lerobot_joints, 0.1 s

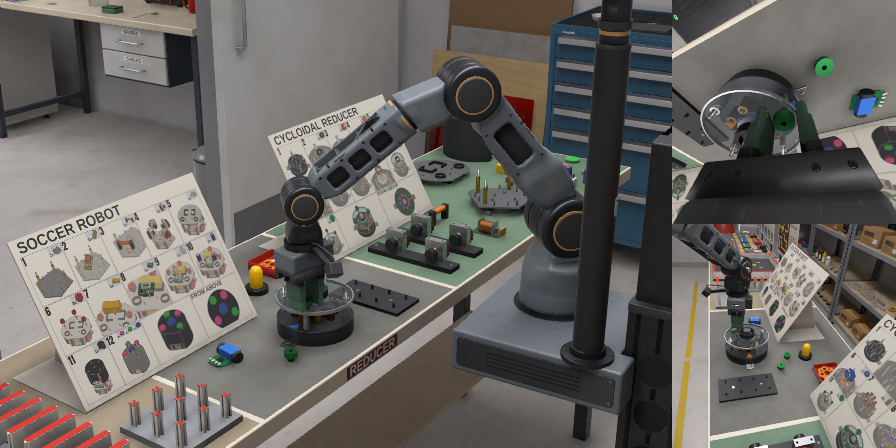R joints -42 30 98 0 52 -124, 410 317 90, -1 0 -100, 25 97 -1, 30. Torso joints 490. Base. Camera -544 1677 899, 51 -78 -37, -84 -54 -2
{"j1.pos": -42.1, "j2.pos": 29.7, "j3.pos": 98.4, "j4.pos": 0.1, "j5.pos": 52.3, "j6.pos": -123.6, "grip.pos": 31, "t1.pos": 489.9, "forward.pos": 0.0, "left.pos": 0.0, "turn_left.pos": 0.0}

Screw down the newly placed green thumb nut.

{"j1.pos": -42.0, "j2.pos": 29.7, "j3.pos": 98.4, "j4.pos": -0.1, "j5.pos": 52.3, "j6.pos": -140.5, "grip.pos": 20, "t1.pos": 489.9, "forward.pos": 0.0, "left.pos": 0.0, "turn_left.pos": 0.0}
